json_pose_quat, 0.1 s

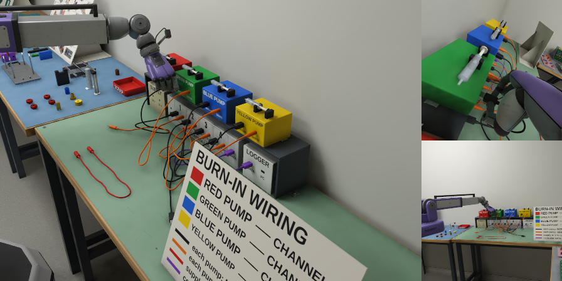R 835 47 959, 19 15 -97, 33 -94 -8, 0, tips 19 35 104, 18 61 104, 7 32 69, -8 28 63, -18 31 56. Base. Camera 730 -1240 1530, 15 85 -51, 98 -18 -1
{"arm": {"position": [0.835, 0.047, 0.959], "rotation": [0.061, -0.979, -0.161, -0.106], "gripper": 0.000, "thumb": [0.019, 0.035, 0.104], "index": [0.018, 0.061, 0.104], "middle": [0.007, 0.032, 0.069], "ring": [-0.008, 0.028, 0.063], "little": [-0.018, 0.031, 0.056]}, "base": [0.000, 0.000, 0.000]}

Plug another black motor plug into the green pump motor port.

{"arm": {"position": [0.838, 0.049, 0.959], "rotation": [0.068, -0.980, -0.156, -0.105], "thumb": [0.020, 0.047, 0.097], "index": [0.020, 0.049, 0.097], "middle": [0.007, 0.032, 0.070], "ring": [-0.009, 0.028, 0.062], "little": [-0.017, 0.031, 0.057]}}
